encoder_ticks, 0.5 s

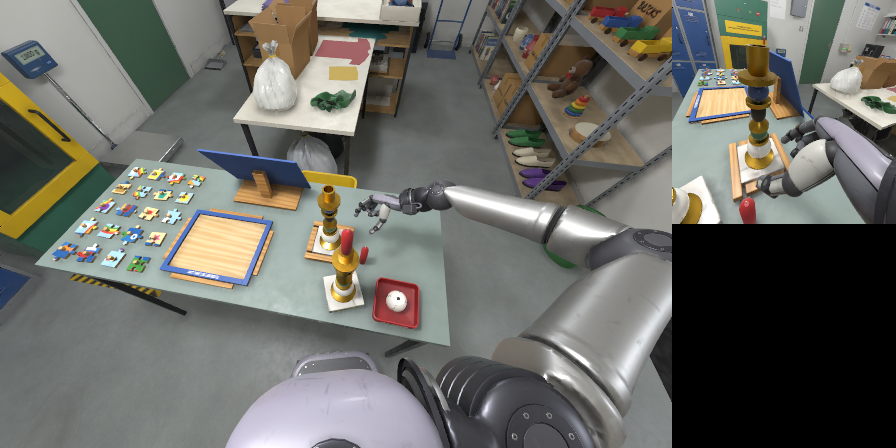R joints 102 66 55 104 -34 -31 -19, 464 -117 157, -31 58 -75, 88 47 0, 35, tips 13 7 104, 13 72 106, 5 37 62, -8 34 55. Torso joints 820. Base. Head -5 57. Camera 121 -9 680, 55 -5 -83, -9 -100 0
3205,2800,2678,3226,1666,1696,1830,35,13,7,104,13,72,106,5,37,62,-8,34,55,820,0,0,2048,1989,2692

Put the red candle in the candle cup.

3032,2727,2733,3074,1719,1560,1508,35,13,6,104,13,73,105,5,37,62,-9,34,55,820,0,0,2048,1990,2690
